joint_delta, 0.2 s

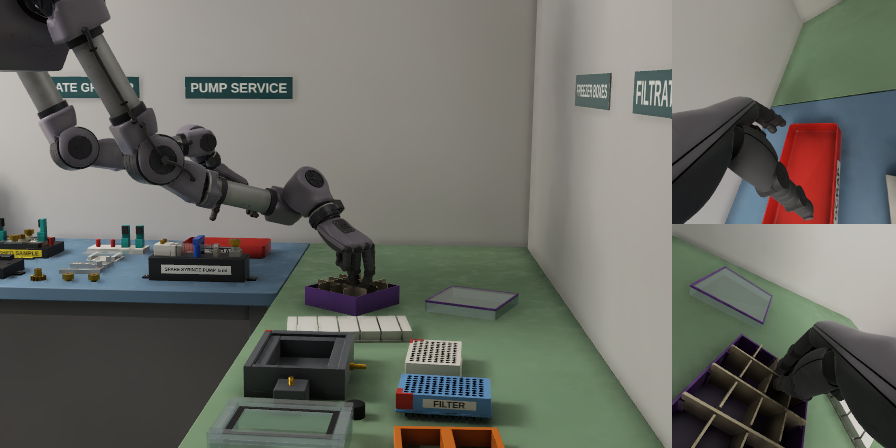R joints 21 3 54 -41 -65 89, 544 -411 899, 6 -8 -99, 26 -96 9, 0, tips 15 42 124, 21 54 126, 5 54 125, -12 43 56, -28 40 51. L joints 17 -8 79 -9 -60 2, 586 209 958, 0 0 -100, -100 0 0, 96, tips 15 12 123, 26 -105 124, 5 -106 125, -16 -106 122, -40 -102 103. Torso joints 639. Base. Camera -434 -1781 1290, 55 82 -16, 83 -56 0

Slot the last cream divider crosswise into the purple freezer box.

R499500506502496496500t500499500r500500500l500500500 L509497546507437506500 B500500500
